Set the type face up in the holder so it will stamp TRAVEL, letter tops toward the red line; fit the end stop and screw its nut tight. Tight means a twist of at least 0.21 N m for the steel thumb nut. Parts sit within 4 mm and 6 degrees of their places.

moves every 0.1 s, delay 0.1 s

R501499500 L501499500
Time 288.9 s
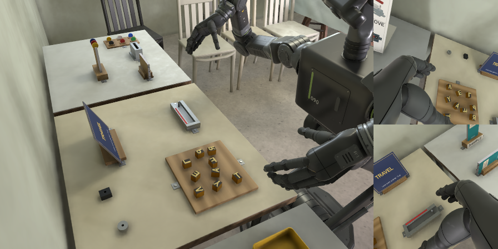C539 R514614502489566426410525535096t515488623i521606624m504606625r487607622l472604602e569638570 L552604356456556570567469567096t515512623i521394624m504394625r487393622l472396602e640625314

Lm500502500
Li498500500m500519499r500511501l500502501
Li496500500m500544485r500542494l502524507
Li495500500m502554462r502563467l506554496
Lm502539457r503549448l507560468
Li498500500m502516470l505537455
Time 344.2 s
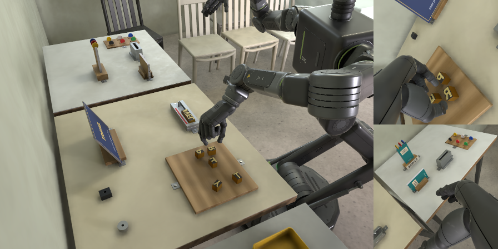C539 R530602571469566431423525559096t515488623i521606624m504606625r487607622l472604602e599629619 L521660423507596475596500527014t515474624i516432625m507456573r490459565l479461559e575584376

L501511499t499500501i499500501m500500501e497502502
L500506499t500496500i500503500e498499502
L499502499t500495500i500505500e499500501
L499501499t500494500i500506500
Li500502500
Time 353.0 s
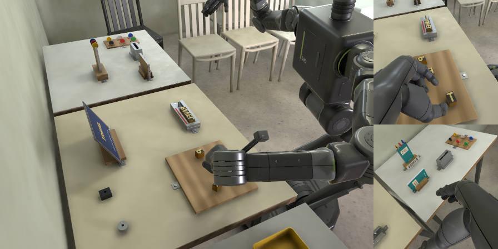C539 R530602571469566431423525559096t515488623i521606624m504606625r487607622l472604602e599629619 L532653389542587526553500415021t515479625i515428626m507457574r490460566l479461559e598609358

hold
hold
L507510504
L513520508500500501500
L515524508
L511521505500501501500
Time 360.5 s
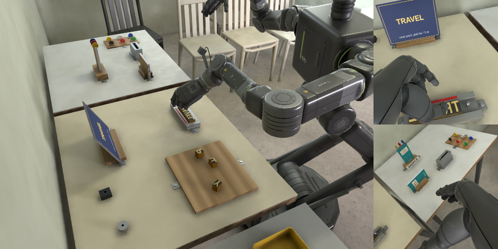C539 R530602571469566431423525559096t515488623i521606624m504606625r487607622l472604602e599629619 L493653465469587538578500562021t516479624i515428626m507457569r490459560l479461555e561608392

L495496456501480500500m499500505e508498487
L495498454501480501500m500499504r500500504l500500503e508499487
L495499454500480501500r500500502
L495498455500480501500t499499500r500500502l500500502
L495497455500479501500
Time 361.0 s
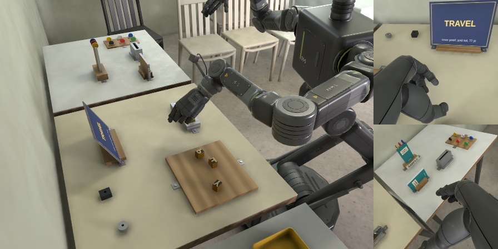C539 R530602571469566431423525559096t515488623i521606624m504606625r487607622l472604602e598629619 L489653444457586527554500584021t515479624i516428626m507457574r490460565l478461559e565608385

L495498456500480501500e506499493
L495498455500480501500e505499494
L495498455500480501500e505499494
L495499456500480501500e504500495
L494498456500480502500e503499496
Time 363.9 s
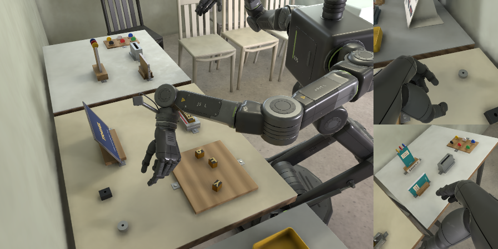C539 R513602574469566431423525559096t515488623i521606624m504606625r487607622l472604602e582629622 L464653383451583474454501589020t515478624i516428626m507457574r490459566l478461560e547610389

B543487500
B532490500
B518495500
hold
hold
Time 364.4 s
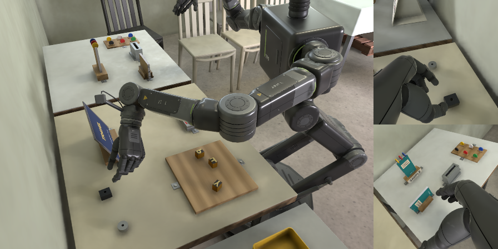C539 R498602576469566431423525559096t515488623i521606624m504606625r487607622l472604602e566629624 L448653385451583473454501589020t515478624i516428626m507457574r490459566l478461560e533609390

hold
hold
hold
hold
hold
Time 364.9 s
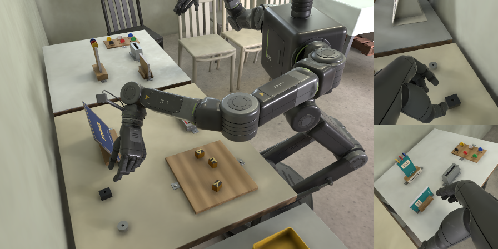C539 R498602576469566431423525559096t515488623i521606624m504606625r487607622l472604602e567629624 L448653385451583474454501589020t515478624i516428626m507457574r490460566l478461560e532610391

hold
L494512495
L486525491
L485529491
R500499499 L489522493501500501500
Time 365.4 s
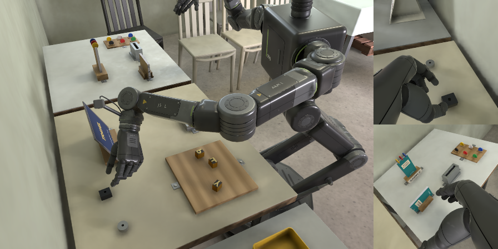C539 R498602576469566431423525559096t515488623i521606624m504606625r487607622l472604602e567629624 L444661383451583474454501589020t515478624i516428626m507457574r490460566l478461560e530614396

L493517495
L497514497
L499511499
L500507499t500497500i499504500
L501504499t500495500i499507500
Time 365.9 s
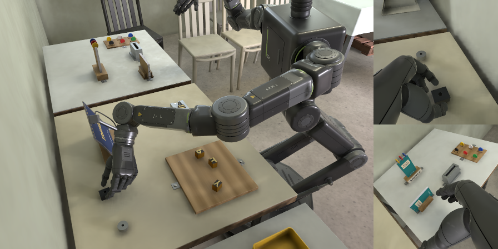C539 R498602576469566431423525559096t515488623i521606624m504606625r487607622l472604602e567629624 L442668381450583474454500589020t515478624i515428626m507457574r490460566l478461560e529617399

L501502499t500495500i500507500
Lt500495500i500508500
Lt500496500i501508500
Lt500499500i500504499
L501499500t500494498i501507497m499500499r500500499l501500499
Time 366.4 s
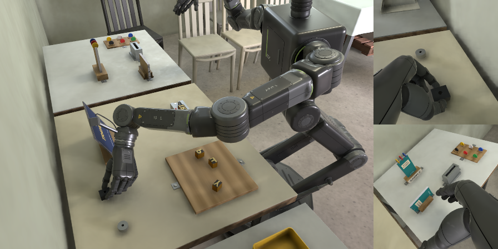C539 R498602576469566431423525559096t515488623i521606624m504606625r487607622l472604602e567629624 L442669381450583474454500589012t515473625i515436627m507457574r490460566l478461560e529618399

Lt501489497i502511496m500500497r500500497l501500497
Lt501487496i502512496
Lm500500497r500500497l501500497
Lt501488497m500500497r500500497
L502498499m500500497l500500498
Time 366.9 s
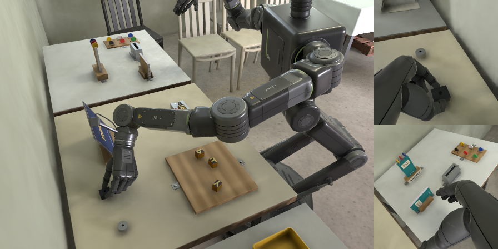C539 R498602576469566431423525559096t515488623i521606624m504606625r487607622l472604602e567629624 L442669381450583474454500589010t515472624i515437625m507456570r490460563l479461556e529618399

Lm500500497r500500497l500500498
hold
L501498499m500500497r500499497l500499498
hold
Lm500500497r500499498l500499498
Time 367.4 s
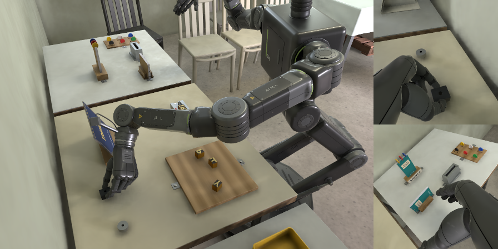C539 R498602576469566431423525559096t515488623i521606624m504606625r487607622l472604602e567629624 L442669381450583474454500589011t515472624i515437625m507456566r490459559l479460553e529618399

L501493499
L501484499
L502472500500503500500t502488497m500499499r500499499l500499499e503484489
L503461502500510500500e509478478
L507455508500515500500e515477472
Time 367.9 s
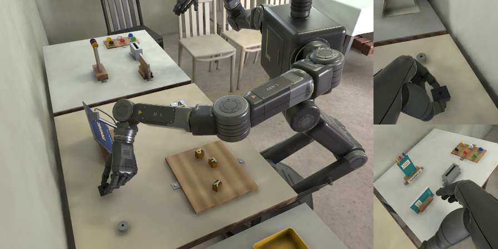C539 R498602576469566431423525559096t515488623i521606624m504606625r487607622l472604602e567629624 L442661382449583476457500590011t515472624i515437625m507456563r490458557l478459551e531612394

L512454518501517500500r499499499e517479473
L517463529501517500500e515484478
L521475539500517500500e514490482
L524488545500517500500e511496487
L525494548500517500500e508498491
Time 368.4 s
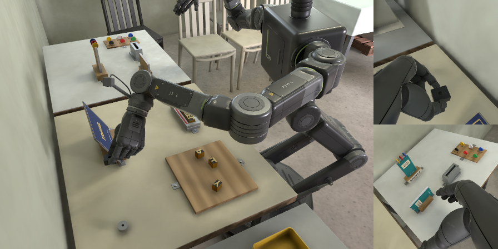C539 R498602576469566431423525559096t515488623i521606624m504606625r487607622l472604602e567629624 L450643396444583492486500599011t515472624i515437625m507455563r490457556l478458551e539605382

L525498548500517500500e505500495
L525499549501517500500e503501497
L525499549501518500500e501501499
L526499549500518499500e498501502
L525499549500517499500e495500505
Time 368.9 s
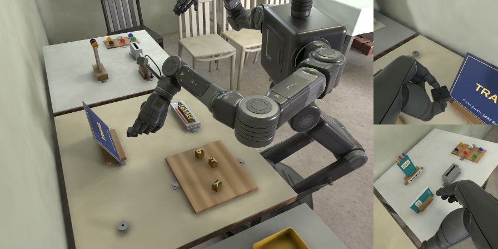C539 R498602576469566431423525559096t515488623i521606624m504606625r487607622l472604602e567629624 L464642425445583511520500598011t515472624i515437625m507455563r490457556l478458551e540605381

L525499549501517500500e494500507
L525499548501517500500e493500508
L525498548500517500500e490501511
L525498548500518499500e489501513
L524498548501517499500e488500515
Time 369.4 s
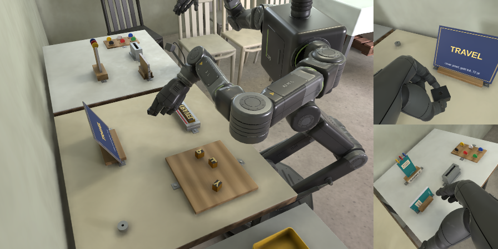C539 R498602576469566431423525559096t515488623i521606624m504606625r487607622l472604602e567629624 L475642449450583526546500589011t515472624i515437625m507455563r490457556l478458551e536605386

L524498548501517500500e487500518
L524499548500517500500e485500521
L524502547500517500500e485502523
L523507546500517500500e486505523
L520515538501517500500e492509516
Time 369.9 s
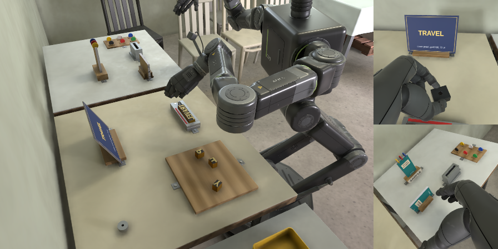C539 R498602576469566431423525559096t515488623i521606624m504606625r487607622l472604602e567629624 L489643478462583541573500568011t515472624i515437625m507455563r490457556l478458551e528606397

L514523528501518500500e498513506
L508526516500517500500e504514495
L504525506500517500500e509512486
L501516500501514500500
L500508498
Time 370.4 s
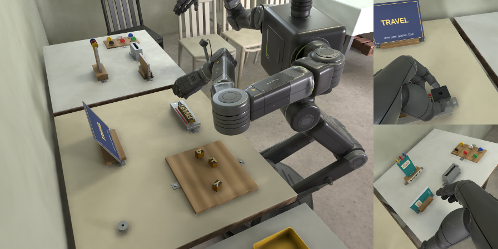C539 R498602576469566431423525559096t515488623i521606624m504606625r487607622l472604602e567628624 L494655487476583550590500544011t515472624i515437625m507455563r490457556l478458551e530612395

hold
hold
hold
hold
hold
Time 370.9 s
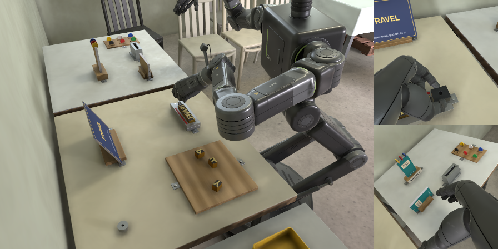C539 R498602576469566431423525559096t515488623i521606624m504606625r487607622l472604602e567629624 L493655487477583551590499543011t515472624i515437625m507455563r490457556l478458551e531612394

L500499499
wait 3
L500500498
L498501497500500501500
L497502496
L498502497
L499502498
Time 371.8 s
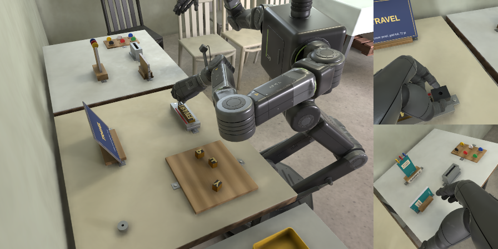C539 R498602576469566431423525559096t515488623i521606624m504606625r487607622l472604602e567628624 L492656486476583551591500543011t515472624i515437625m507455563r490457556l478458551e531613393

L500503499
L501504499
L501505499
L501505499
L500505499
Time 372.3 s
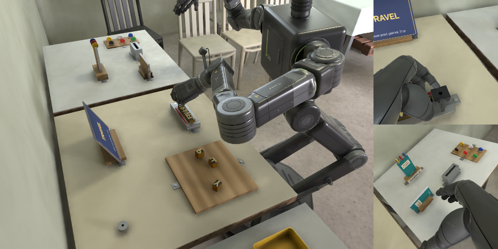C539 R498602576469566431423525559096t515488623i521606624m504606625r487607622l472604602e567628624 L492659486476583551590500543011t515472624i515437625m507455563r490457556l478458551e532615394

L501505499
L501505499
L501505499
L501505499
L501504499e499500501
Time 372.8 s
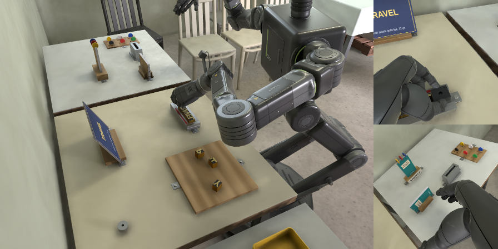C539 R498602576469566431423525559096t515488623i521606624m504606625r487607622l472604602e567628624 L492662486476583551590500543011t515472624i515437625m507455563r490457556l478458551e532617394

L501505499e499500501
L500504499
L501505499500501500500
hold
L501501499
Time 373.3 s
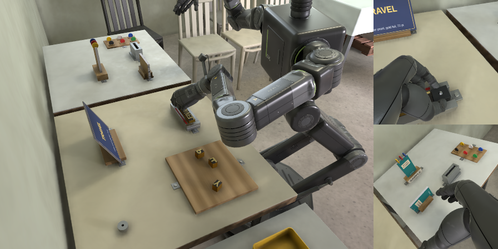C539 R498602576469566431423525559096t515488623i521606624m504606625r487607622l472604602e567628624 L492665486476583551591500542011t516472624i515437625m507455563r490457556l478458551e532617393

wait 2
L501500499t500494499i501505499
L501499499t500499500i500501500
Lt500501500i500499500
L500497498t500502500i500499500
L500487497t500502500i500498500
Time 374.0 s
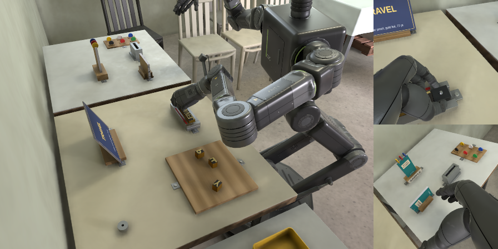C539 R498602576469566431423525559096t515488623i521606624m504606625r487607622l472604602e567629624 L492664486476583551591500542013t516474624i515435626m507455563r490457556l478458551e532617393

L499476494500499501500t500503500i500497500
L497474479501493501500t500504500i500493500m500502503r500502504l500502504e505483490
L495479463501486500500t499500500i499497500m500502507r500501504l500501503
L493487452501482501500t499503500i499495500m500502507r500500505l501502505
L492495448501482501500i500497500m499500506r500501505l501500503e520497476
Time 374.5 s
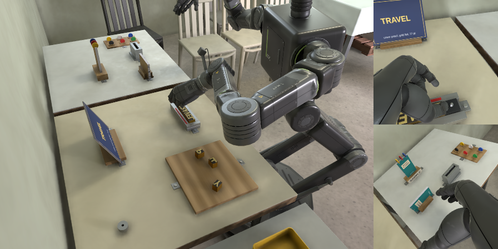C539 R498602576469566431423525559096t515488623i521606624m504606625r487607622l472604602e567628624 L490654475469582548584500554018t515477624i515430626m507457568r490459560l478460554e537611386

L492500447501482501500m499499504r500501505l500500503e522498476
L492500448501482501500m500499503r500501503l500500502e522499477
L492501447501482501500r500500502l500500502e522499480
L491501447501482501500
L491500447501482501500l501500501
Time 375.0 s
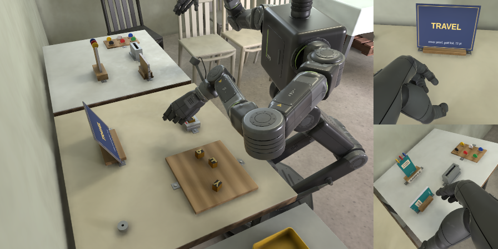C539 R498602576469566431423525559096t515488623i521606624m504606625r487607622l472604602e567629624 L484654444452580536560500580023t515480624i515427626m507457574r490460565l478460558e549611374

L492501447500482501500
L491501448500482501500e517497488
L491501448500482501500l500501501e516496489
L491500448500482501500e515497490
L491501448500481501500e513499492
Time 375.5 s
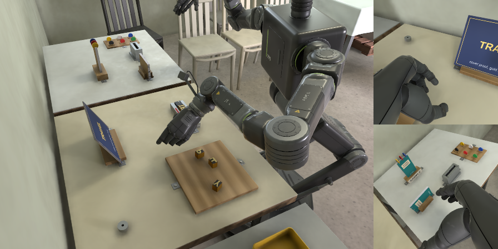C539 R498602576469566431423525559096t515488623i521606624m504606625r487607622l472604602e567629624 L479655416442579519532500595023t515480624i515427626m507457574r490460566l478461560e559610367

L491500448501481502500e511499494
L491500448500482502500e509498495
L491501448500482501500
L490501448500482501500
L490501449500482502500
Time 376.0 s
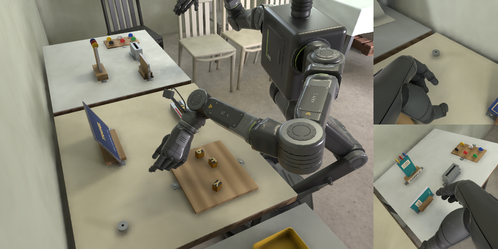C539 R498602576469566431423525559096t515488623i521606624m504606625r487607622l472604602e567629624 L474656388437578499499500600023t515480624i515427626m507457574r490460566l478461560e563610365

L491501449499482502500
L491501451499482501500e496500502
L492502454500482501500e492498504
L492504461500481502500
L494506470499483501500
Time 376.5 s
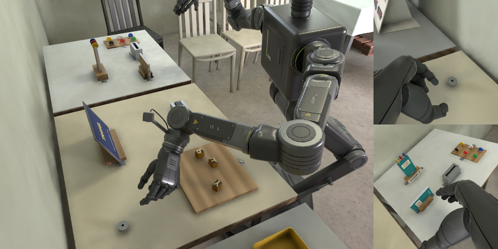C539 R498602575469566431423525559096t515488623i521606624m504606625r487607622l472604602e567629624 L469657363439576479467500594023t515480624i515427626m507457574r490460566l478461560e560610366

L497504483499489501500
hold
hold
hold
R501499500
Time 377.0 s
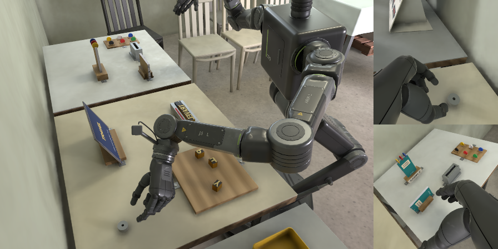C539 R498602576469566431423525559096t515488623i521606624m504606625r487607622l472604602e567629624 L469658358440575472458500591023t515480624i515427626m507457574r490460566l478461560e558612368

hold
L500500501
hold
hold
hold
L490508495
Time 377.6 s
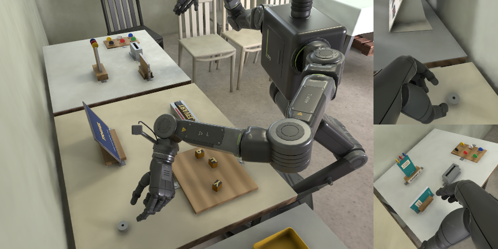C539 R498602576469566431423525559096t515488623i521606624m504606625r487607622l472604602e567629624 L468659359440575472458500591023t515480624i515427626m507457574r490460566l478461560e558612368

L480516491
L478521491
L483519493
L491516496
L497511498t500497500i500504500
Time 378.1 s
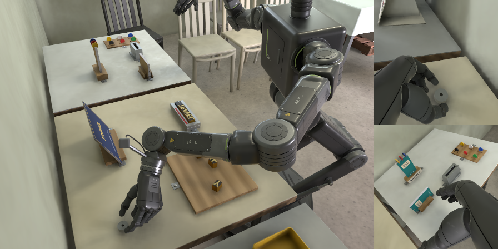C539 R498602576469566431423525559096t515488623i521606624m504606625r487607622l472604602e567629624 L459668355441576472458500591023t515480624i515427626m507457574r490460566l478461560e551616373

L500506499500500500500t500495500i500506500
Lt500495500i500506500e499498500
L501500500t500496500i500507500
Lt500496500i500507500
Lt500496500i500505500
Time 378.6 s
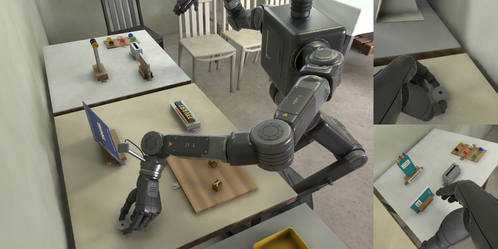C539 R498602576469566431423525559096t515488623i521606624m504606625r487607622l472604602e567629624 L459670355441576472458500591013t515474625i515435626m507457574r490460566l478461560e551617374

Lt500497499i500505498
Lt500493498i501509497m500500499r500500498l501499498
Lt501488497i502513496m500500497r500500497
L500497500t501487497i502511497l501500497
L501489500t501487497i502511497m500500497r500500497l501500497
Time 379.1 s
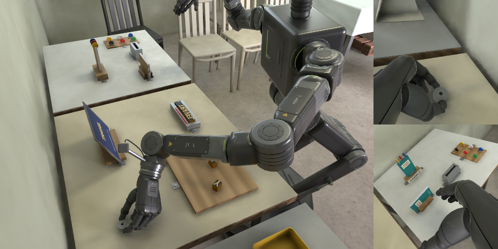C539 R498602576469566431423525559096t515488623i521606624m504606625r487607622l472604602e567629624 L459669355441576472458500591012t515474624i515437625m507457571r490460563l479461557e551617374

L501479501500501500500m500500497r500500497
L503469507500507500500m500500497r500500497l500500498
L506464516500513500500m500500497r500500497l500500498
L510470531501516500500e518484486
L514480545501517500500m500500497r500499497l500499498e514489490
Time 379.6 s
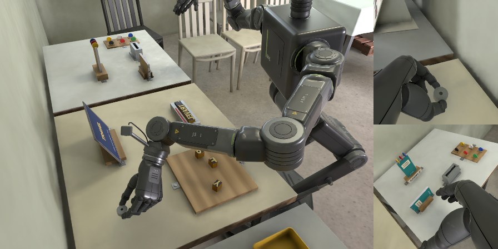C539 R498602576469566431423525559096t515488623i521606624m504606625r487607622l472604602e567629624 L461656362437576482472500596012t515474624i516437626m507456567r490460559l479460554e557610368

L515490553500517500500e511495493
L515496554500516500500m500500497l500499498e508499495
L514499554500516500500e503500498
L514499554500517500500m500499498r500499499l500499499e500500500
L514499554500517500500
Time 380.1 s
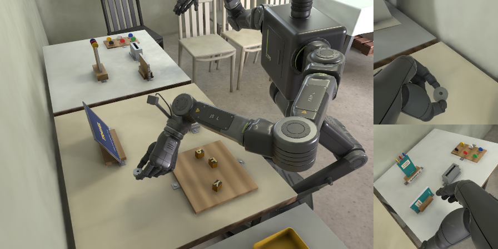C539 R498602576469566431423525559096t515488623i521606624m504606625r487607622l472604602e567629624 L468654391435576501502500600012t515474624i516437626m507456563r490459557l478459551e560609367

L515498554501517500500
L515499554501517500500r500498499
L514499554500517500500e489501507
L514499554500517500500e486500509
L514499554500516500500e484502511
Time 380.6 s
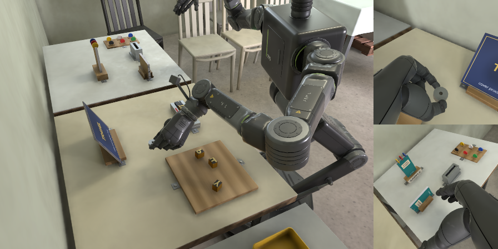C539 R498602576469566431423525559096t515488623i521606624m504606625r487607622l472604602e567629624 L477653424439576522534500594012t515474624i516437626m507455563r490456556l478458551e555610369

L514499554501517500500e483503513
L514498553501517500500e482503515
L514498553500517500500e480503517
L513498554500517500500e478503520
L513499554500516500500e477503522
